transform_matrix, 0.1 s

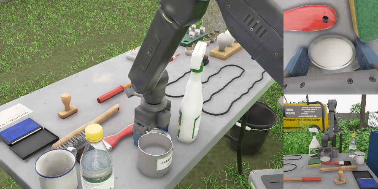R 389 225 13, 0 0 -100, 71 -70 0, 92. Camera -252 322 544, 85 -9 -52, -9 -100 3
matrix: 0.704 0.710 -0.002 0.389 0.710 -0.704 0.002 0.225 0.000 -0.003 -1.000 0.013; gripper: 0.092

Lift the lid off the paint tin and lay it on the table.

matrix: 0.703 0.711 -0.002 0.389 0.711 -0.703 0.002 0.225 0.000 -0.003 -1.000 0.014; gripper: 0.094
